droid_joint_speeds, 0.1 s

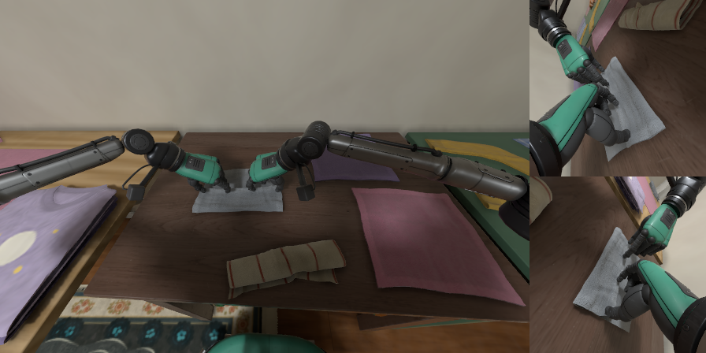R joints 92 35 -86 102 82 -51 -28, 528 8 803, 25 -1 -97, 2 100 -1, 37, tips 15 11 125, 15 82 126, 6 44 74, -10 40 66, -21 39 60. L joints 81 66 -75 109 103 -53 -62, 520 155 803, 25 0 -97, 0 100 0, 36, tips 15 -12 124, 15 -82 125, 6 -44 74, -10 -40 66, -21 -39 60. Torso joints 154. Base. Head 3 32. Camera 203 -19 1196, 69 6 -72, 5 -100 -3

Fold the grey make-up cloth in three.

[-0.01, -0.07, 0.04, -0.18, 0.20, -0.08, -0.15, 0.61, 0.000, 0.000, 0.000, 0.000, 0.000, 0.000, 0.000, 0.000, 0.000, 0.000, 0.000, 0.000, 0.000, 0.000, 0.000, 0.01, -0.11, 0.01, -0.18, 0.10, -0.13, -0.04, 0.62, 0.000, 0.000, 0.000, 0.000, 0.000, 0.000, 0.000, 0.000, 0.000, 0.000, 0.000, 0.000, 0.000, 0.000, 0.000, 0.000, 0.000, 0.000, 0.00, 0.00, 0.00]
